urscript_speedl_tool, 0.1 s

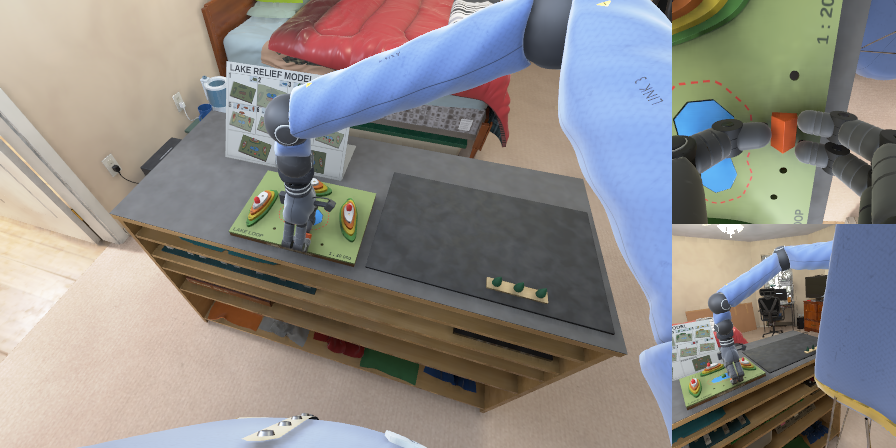R -86 689 508, 0 100 -1, -29 -1 -96, 24, tips 0 -24 159, 15 22 160, -15 22 160. Base. Camera 721, 0 78 62, 100 0 0

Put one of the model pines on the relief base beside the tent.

speedl(in_tool([0.005, 0.000, -0.050, 0.00, 0.00, 0.00]), a=5)
rq_move(216)
set_thumb([0.000, 0.000, 0.000])
set_index([0.000, 0.000, 0.000])
set_middle([0.000, 0.000, 0.000])
set_base([0.000, 0.000, 0.00])
